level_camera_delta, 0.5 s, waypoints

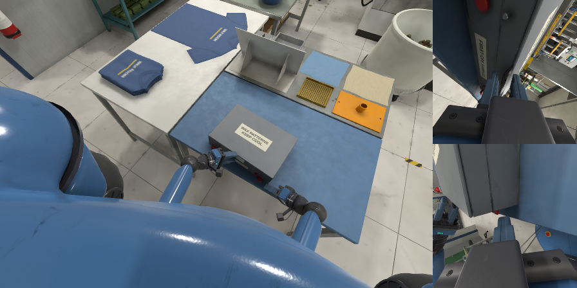R 237 848 215, -56 61 56, 58 77 -27, 0. L 80 797 350, 85 41 33, 28 -88 37, 24. Base. Camera 888, 0 89 46, 100 0 0

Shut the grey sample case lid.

R500500500 L500510500500500500500 B500500500
